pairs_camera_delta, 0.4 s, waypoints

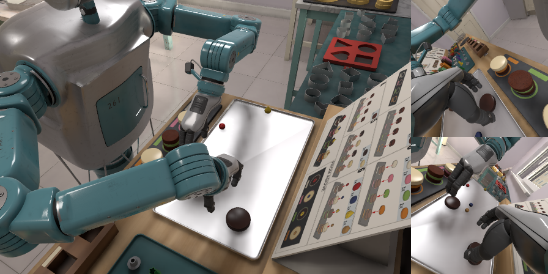R 33 120 636, 5 71 70, 54 -61 58, 65, tips 15 7 125, 21 86 126, 4 87 126. L -22 18 750, 6 71 70, 48 -63 61, 65, tips 16 -7 125, 22 -87 126, 4 -87 126. Base. Camera 1403, -6 -71 -70

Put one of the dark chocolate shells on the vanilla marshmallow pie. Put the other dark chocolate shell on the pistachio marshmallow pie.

R: position x=+37 y=+38 z=+0 rotation rx=-0.2 ry=+4.4 rz=+3.9 grip=+1 thumb thumb_x=+0 thumb_y=+0 thumb_z=+0 index index_x=+0 index_y=+0 index_z=+0 middle middle_x=+0 middle_y=-1 middle_z=+0 | L: position x=+8 y=+34 z=+2 rotation rx=-0.3 ry=+0.1 rz=-0.2 grip=+1 thumb thumb_x=+0 thumb_y=+0 thumb_z=+0 index index_x=+0 index_y=+0 index_z=+0 middle middle_x=+0 middle_y=+0 middle_z=+0 | base forward=+0 left=+0 turn_left=+0.0
